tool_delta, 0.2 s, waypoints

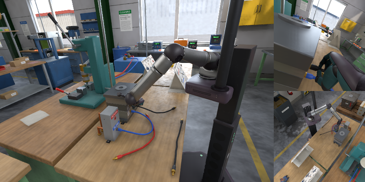R -45 558 930, -13 93 35, 46 -26 85, 0, tips 17 35 106, 19 54 108, 6 46 62, -10 43 56, -22 42 50. Base. Camera 664, -3 42 91, 100 6 0

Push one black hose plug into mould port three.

R499501500500500500501t501504497i501498495m500498506r500499504l500498504 B500500500
